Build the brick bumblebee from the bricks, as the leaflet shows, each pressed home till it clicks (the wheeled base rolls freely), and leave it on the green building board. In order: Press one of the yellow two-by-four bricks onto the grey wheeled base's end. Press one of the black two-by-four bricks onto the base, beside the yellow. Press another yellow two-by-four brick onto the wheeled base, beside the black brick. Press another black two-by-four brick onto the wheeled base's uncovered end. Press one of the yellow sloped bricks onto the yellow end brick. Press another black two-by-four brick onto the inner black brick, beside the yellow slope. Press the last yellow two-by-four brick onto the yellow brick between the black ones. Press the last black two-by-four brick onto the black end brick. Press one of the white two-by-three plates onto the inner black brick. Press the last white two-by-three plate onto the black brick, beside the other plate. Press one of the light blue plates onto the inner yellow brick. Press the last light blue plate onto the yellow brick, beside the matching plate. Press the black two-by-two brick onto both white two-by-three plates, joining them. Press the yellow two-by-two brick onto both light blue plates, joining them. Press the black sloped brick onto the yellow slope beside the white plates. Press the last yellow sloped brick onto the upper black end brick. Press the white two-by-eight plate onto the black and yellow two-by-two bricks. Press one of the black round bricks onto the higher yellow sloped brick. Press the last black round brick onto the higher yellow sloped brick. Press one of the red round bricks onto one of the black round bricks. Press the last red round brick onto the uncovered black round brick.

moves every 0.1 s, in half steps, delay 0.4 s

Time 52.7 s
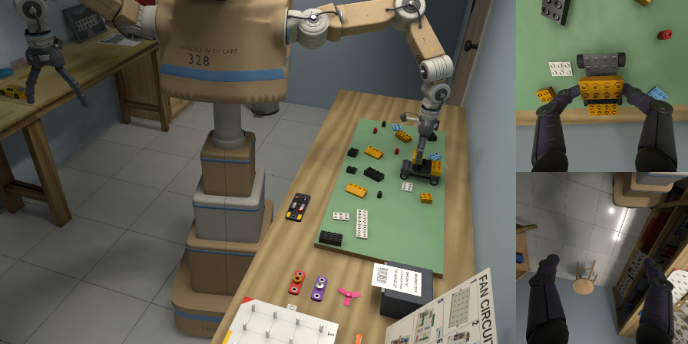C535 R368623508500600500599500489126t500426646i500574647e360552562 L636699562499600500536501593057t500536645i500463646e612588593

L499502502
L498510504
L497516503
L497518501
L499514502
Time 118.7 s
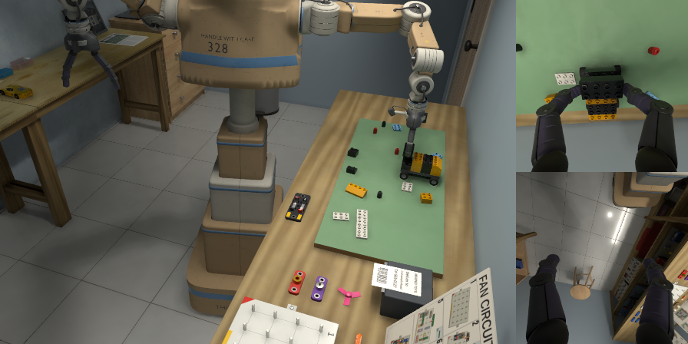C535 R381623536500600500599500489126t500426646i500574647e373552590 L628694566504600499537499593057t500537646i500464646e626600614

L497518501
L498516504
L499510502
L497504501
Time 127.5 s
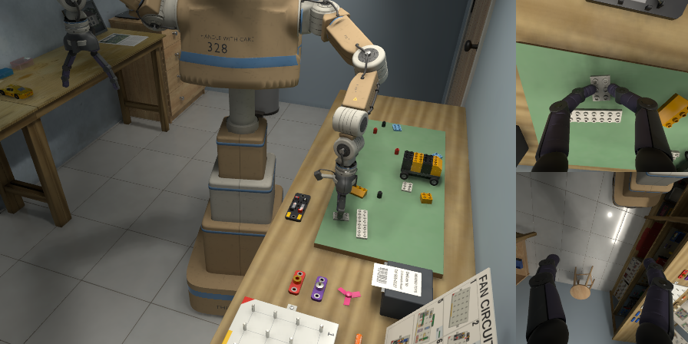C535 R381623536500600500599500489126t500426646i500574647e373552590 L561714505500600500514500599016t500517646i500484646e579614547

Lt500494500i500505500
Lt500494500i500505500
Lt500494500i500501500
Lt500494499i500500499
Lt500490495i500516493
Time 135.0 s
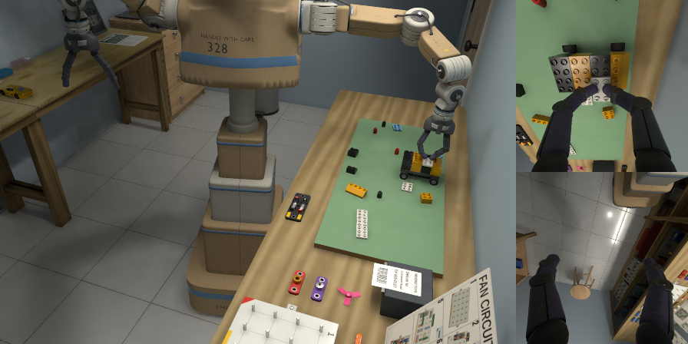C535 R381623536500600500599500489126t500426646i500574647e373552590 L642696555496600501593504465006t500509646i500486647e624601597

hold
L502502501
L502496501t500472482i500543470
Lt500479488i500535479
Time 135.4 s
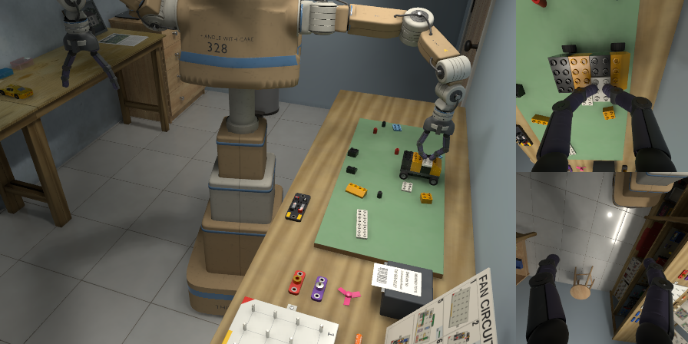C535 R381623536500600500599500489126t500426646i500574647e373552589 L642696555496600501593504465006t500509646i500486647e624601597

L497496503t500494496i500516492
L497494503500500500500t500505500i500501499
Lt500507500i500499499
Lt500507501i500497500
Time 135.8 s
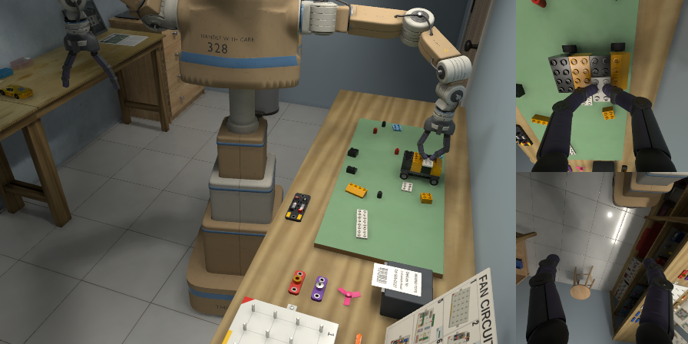C535 R381623536500600500599500489126t500426646i500574647e373552589 L642696555496600502593504465006t500509646i500486647e624601597

Lt500504501
Lt500501500i500499500
Lt500499500
hold
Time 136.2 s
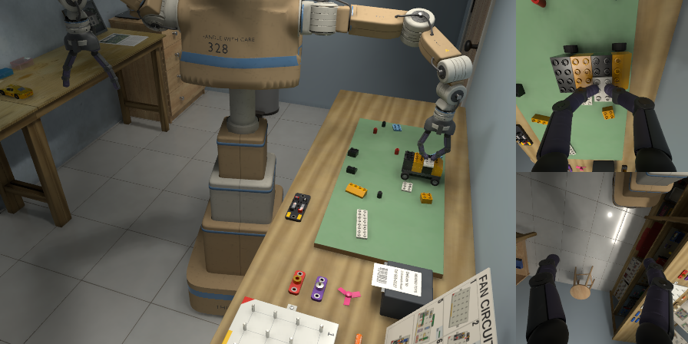C535 R381623536500600500599500489126t500426646i500574647e373552590 L642696555496600502593504465009t500513645i500488646e624601597

hold
L497484503
L494472499
L472470483498502499500
L448478465499502497500t500502500i500498500
L426496449499502497500
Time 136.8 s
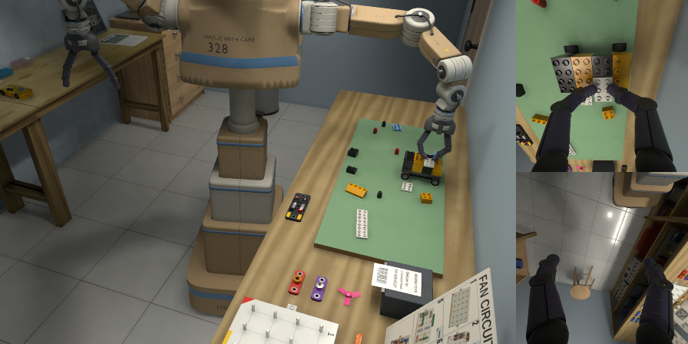C535 R381623536500600500599500489126t500426646i500574647e373552590 L642696555496600502593504465014t500516646i500485646e624601597

L414516442499504497500
L434546457499504497500
L459566475499502497500
L482556492
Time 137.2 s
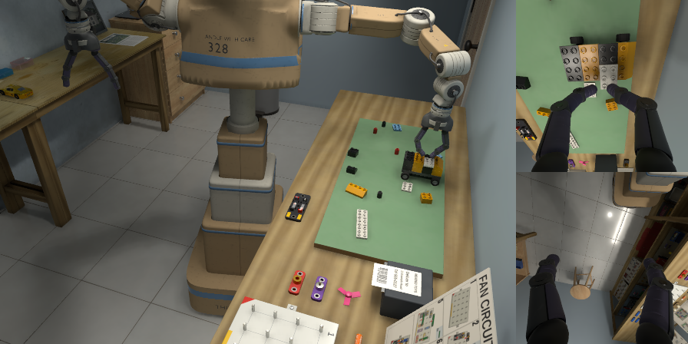C535 R381623536500600500599500489126t500426646i500574647e373552590 L637691551497600501593503464014t500516646i500485646e624601597

L493534501
L498516504
L499504502
hold
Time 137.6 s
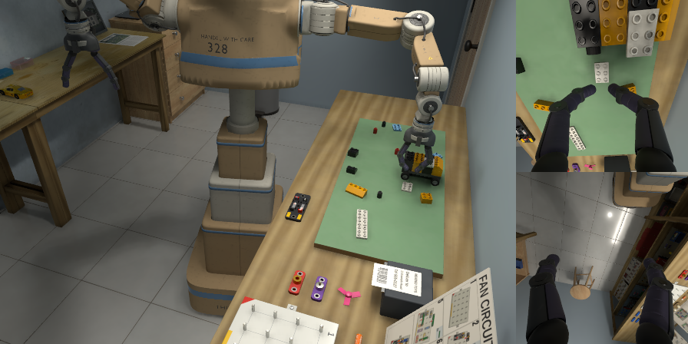C535 R381623535500600500599500490126t500426646i500574647e373552590 L623700541500600501592500462018t500517646i500483646e620601586

L499498502
hold
hold
hold
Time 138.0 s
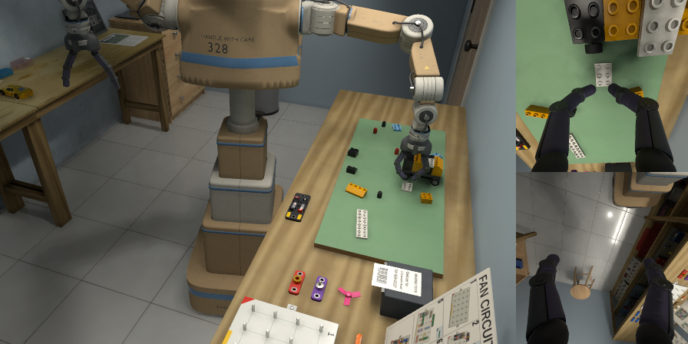C535 R381623536500600500599500490126t500426646i500574647e373552590 L622706541500600501592501462018t500517646i500483646e619603584

L502504501498500499500
L503514499
L502522501
L500526500
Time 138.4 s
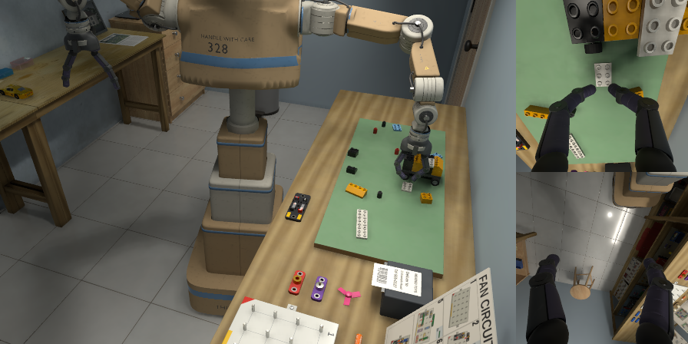C535 R381623536500600500599500489126t500426646i500574647e373552590 L622706541500600501592501462018t500517646i500483646e619603584

L497522501
L498514504
L498504504
hold
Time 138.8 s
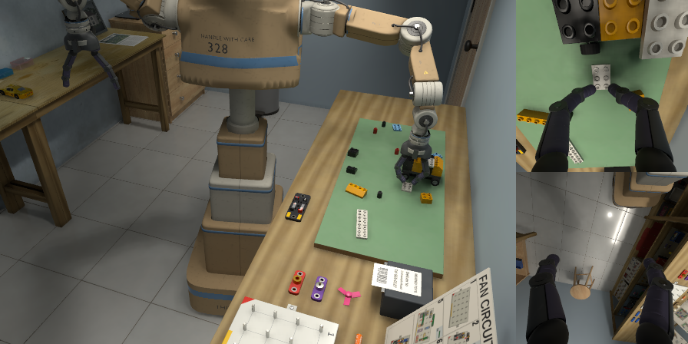C535 R381623536500600500599500489126t500426646i500574647e373552590 L623710540500600500592500462018t500517646i500483646e619604583

hold
Lt500495500i500504500
hold
Lt500495500i500505500
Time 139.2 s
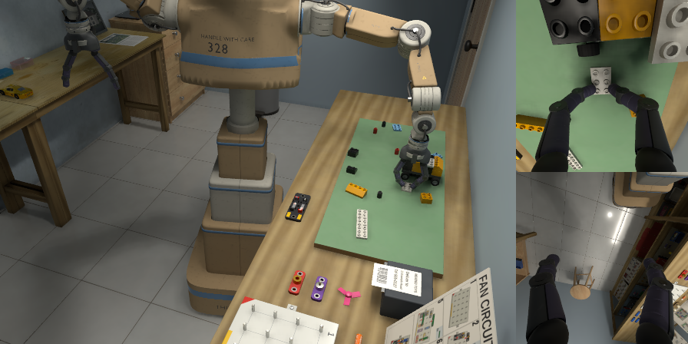C535 R381623536500600500599500490126t500426646i500574647e373552590 L623714540500600500592500462018t500517646i500483646e618606581

Lt500495500i500505500
Lt500495500i500505500
L497498501t500495500i500499500
Lt500499499i500502499
Lt500488494i500518492
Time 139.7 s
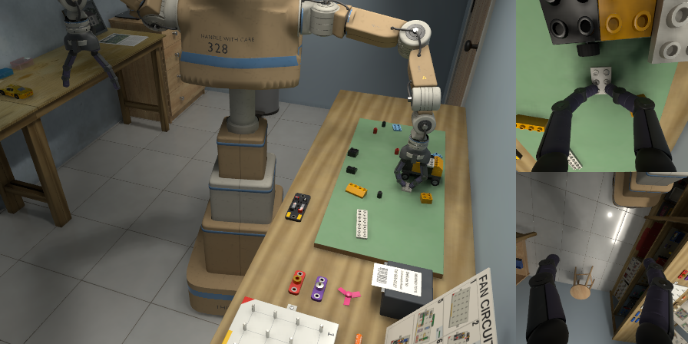C535 R381623536500600500599500489126t500426646i500574647e373552590 L623714540500600500592500462009t500512646i500487647e618606581

Lt500478488i500534481
L499498502t500471481i500544470
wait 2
L499484502
L501464503
L501434507500498500500
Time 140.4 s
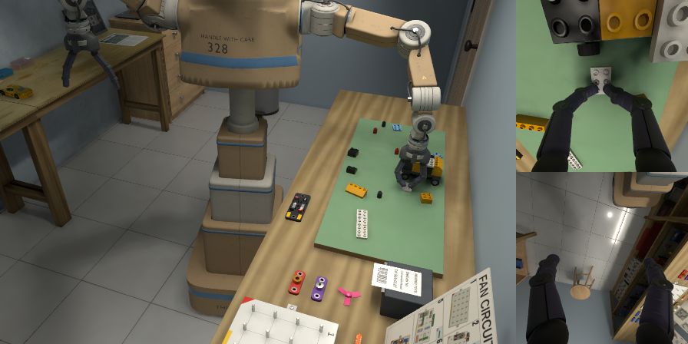C535 R381623536500600500599500490126t500426646i500574647e373552590 L623713540500600500592500462006t500510646i500487647e618606581

L509410515
L524396529
L541402545500498500500
L562432567
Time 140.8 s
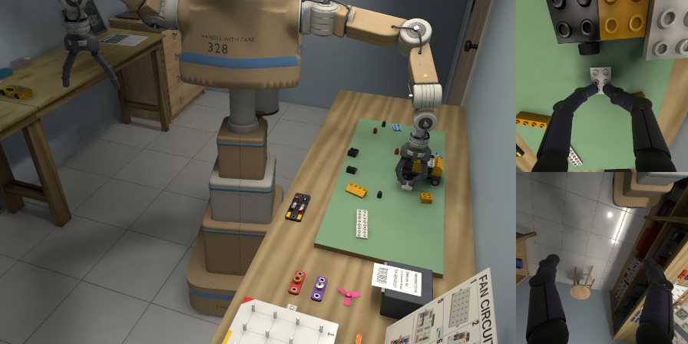C535 R381623536500600500599500490126t500426646i500574647e373552590 L623710540500600500592500462006t500509645i500487648e618605583

L576468580503498499500
L576492580503496499500
L560506567
L535516540
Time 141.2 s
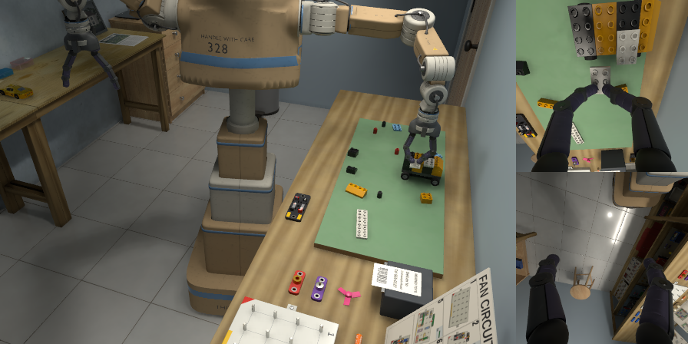C535 R381623536500600500599500489126t500426646i500574647e373552590 L629690546500600499593499463006t500508645i500486648e623600596

L511522514
L498516504
L497504501
hold
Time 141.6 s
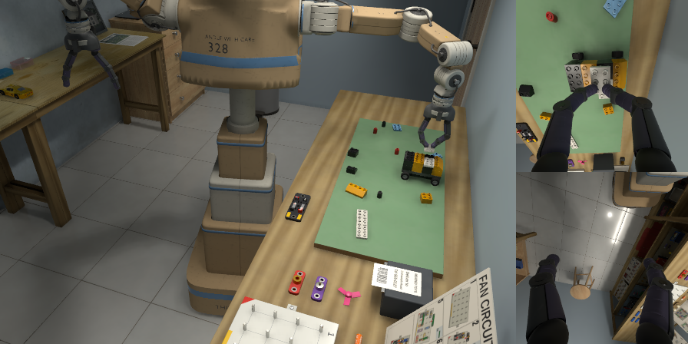C535 R381623536500600500599500489126t500426646i500574647e373552590 L644687562500600499594500465006t500508645i500486648e625602609

L498498504
hold
hold
hold
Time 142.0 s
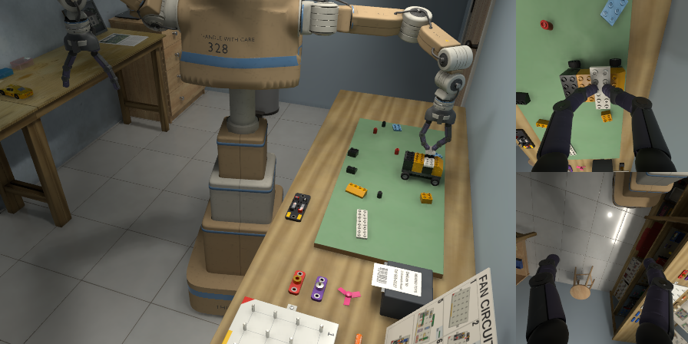C535 R381623536500600500599500489126t500426646i500574647e373552590 L646691563500600500594500465006t500508645i500486648e625602608

L500502500502500510500
L503506499505500518500
L503506499
L499506502
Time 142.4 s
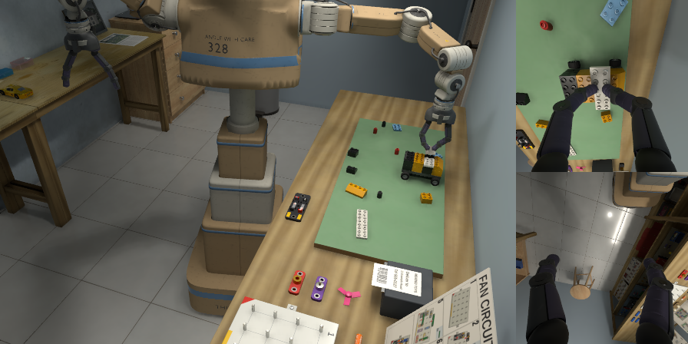C535 R381623536500600500599500490126t500426646i500574647e373552590 L646691563500600500594500465006t500508645i500486648e625602609

L498502504
L498500504
hold
hold
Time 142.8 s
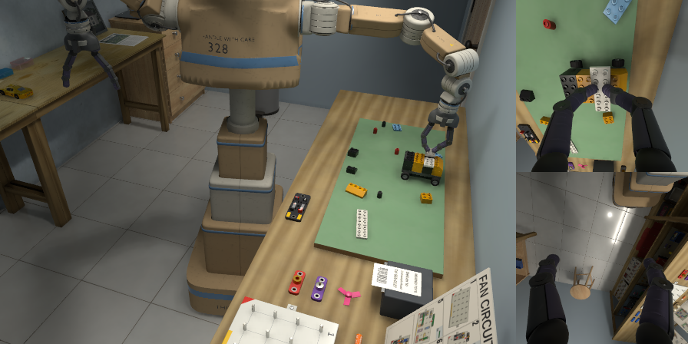C535 R381623535500600500599500490126t500426646i500574647e373552590 L646693563492600502593508465006t500508645i500486648e625602602

hold
hold
hold
hold
hold
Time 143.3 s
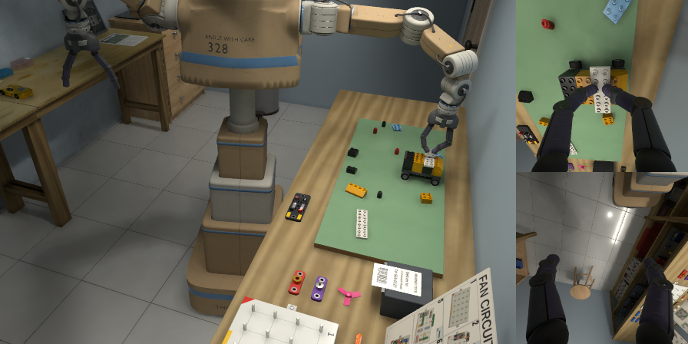C535 R381623536500600500599500489126t500426646i500574647e373552590 L646694563492600502593508465006t500508645i500486648e625602602

L498496499499500502500
L497498497501500503500
hold
L497498501
L497498501
L497500501
L497502501
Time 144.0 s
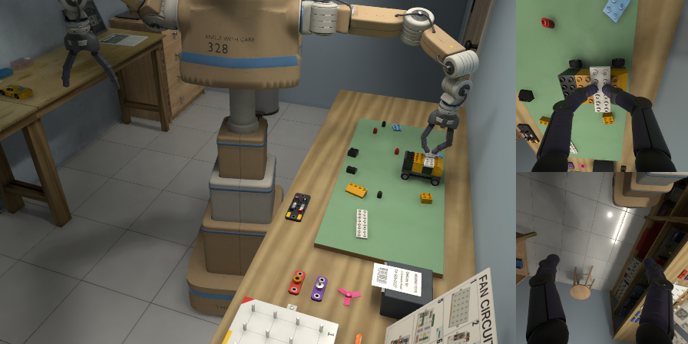C535 R381623536500600500599500489126t500426646i500574647e373552590 L646694562491600502593509465006t500508645i500486648e624602601

L499504502
L499506502
L497510503
L499512502
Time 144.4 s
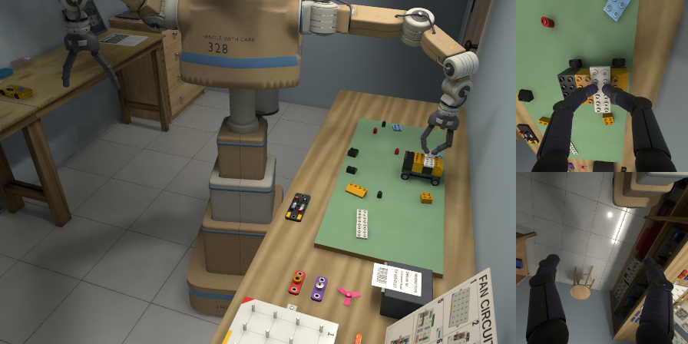C535 R381623536500600500599500490126t500426646i500574647e373552590 L646695562491600503593509465006t500508645i500486648e624602600

L499510502
L499510502
hold
hold
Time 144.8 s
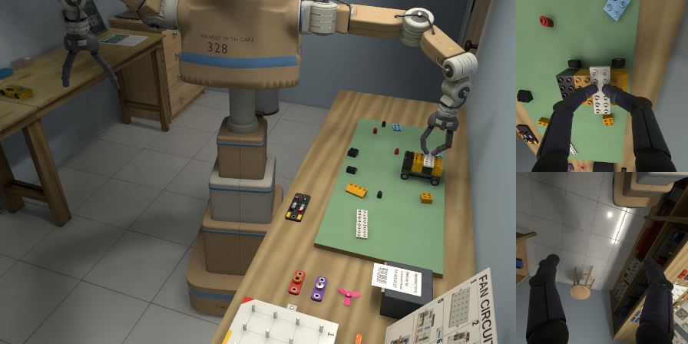C535 R381623536500600500599500489126t500426646i500574647e373552590 L646696562491600503593509465006t500508645i500486648e624602599

L502502501
L502496501t500473483i500544469
L499494502t500480489i500536478
Lt500495497i500517492
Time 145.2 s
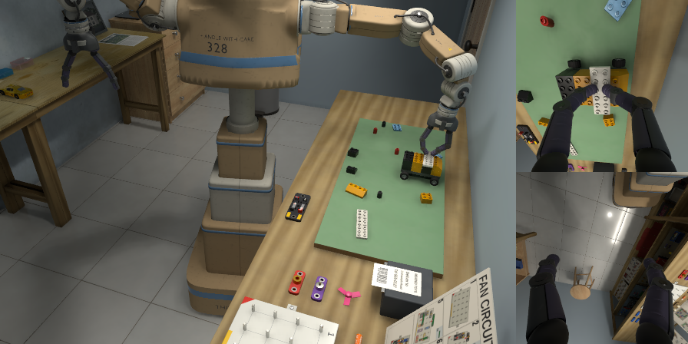C535 R381623536500600500599500489126t500426646i500574647e373552589 L646696562491600503593510465006t500508645i500486648e624602599

Lt500506501i500501498
Lt500508501i500499498
Lt500507501
hold
